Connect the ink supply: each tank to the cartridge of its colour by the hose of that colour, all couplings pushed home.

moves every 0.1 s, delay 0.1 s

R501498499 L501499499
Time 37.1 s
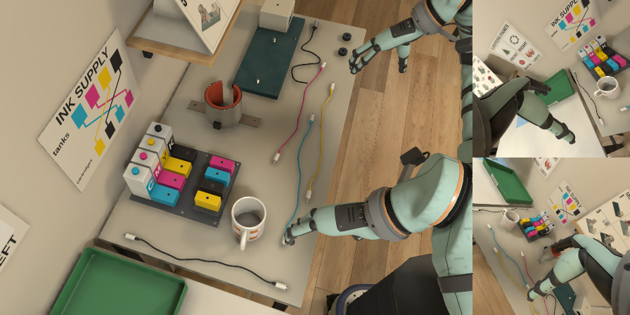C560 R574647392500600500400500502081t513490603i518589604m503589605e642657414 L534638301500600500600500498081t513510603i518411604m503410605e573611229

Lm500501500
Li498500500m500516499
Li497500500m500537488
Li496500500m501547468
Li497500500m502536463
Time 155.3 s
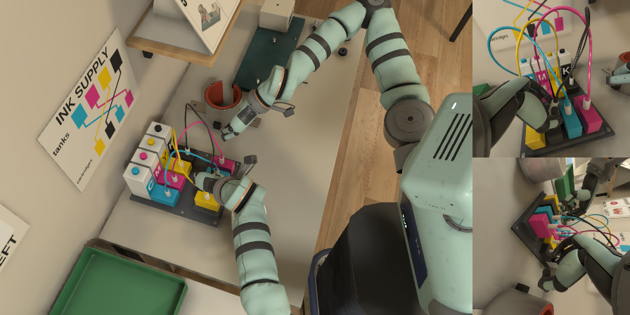C560 R496713400455583533441500419015t513520591i514559592m506537562e584654448 L486713364508584554599500485003t515473591i515452592m506463557e522663265

R501499499
hold
L501500499
L501501499
L501502499
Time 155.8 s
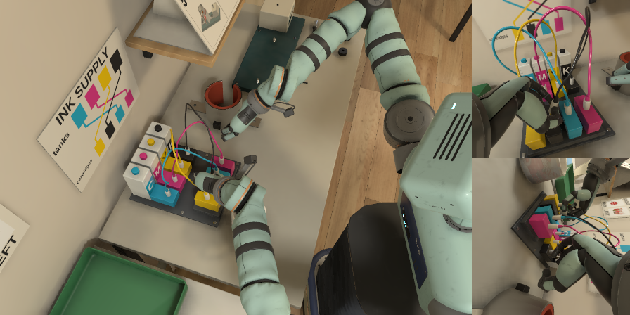C560 R496713400455583533441500419015t513520591i514559592m506537562e584654448 L486714364508584554599500485003t515473591i515452592m506463557e522663265

L502502499
L502501499
hold
hold
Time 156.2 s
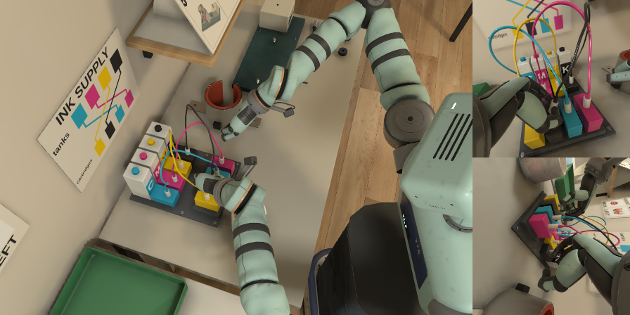C560 R496713400455583533441500419015t513520591i514559592m506537562e584654448 L486715364508584554599500485003t515473591i515452592m506463557e522664265

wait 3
L502499498
L502500498
hold
L501501499
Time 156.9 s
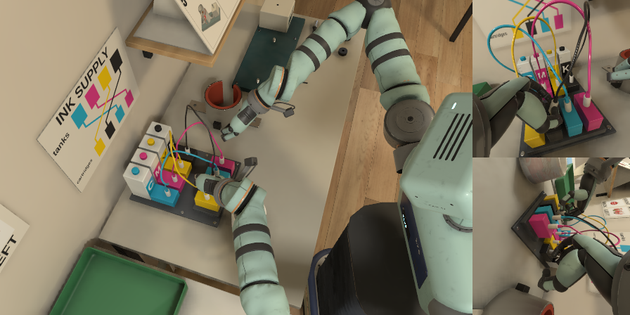C560 R496713400455583533441500419015t513520591i514559592m506537562e584654448 L486715364508584554599500485003t515473591i515452592m506463557e522664265

L501502498m500500501
L501500497
L501499495
L501499495i501504498
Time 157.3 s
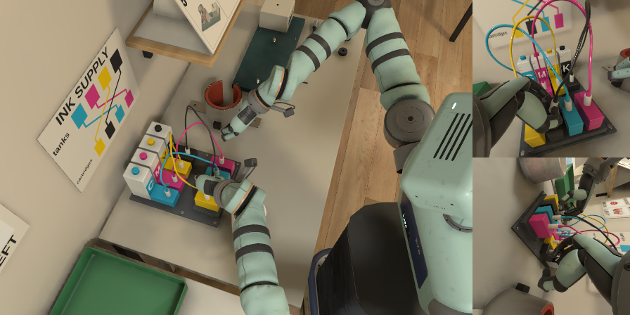C560 R496713400455583533441500419015t513520591i514559592m506537562e584654448 L486716363508584554599500485003t515473591i515452592m506463557e522664264

L501499495
L501500495
L500500495
hold
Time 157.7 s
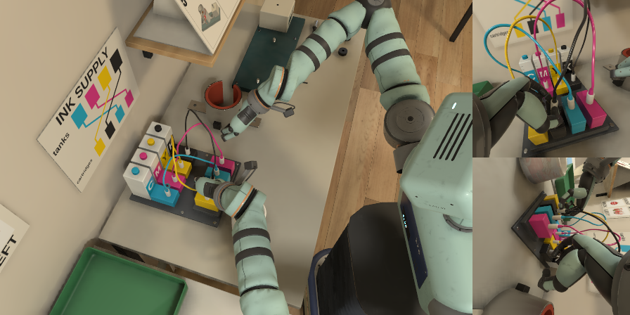C560 R496713400455583533441500419015t513520591i514559592m506537562e584654448 L486716362508584554599500485003t515473591i516452592m506463557e522665263

R501498499 L501499497m500500499
L501499498t500496498
hold
hold
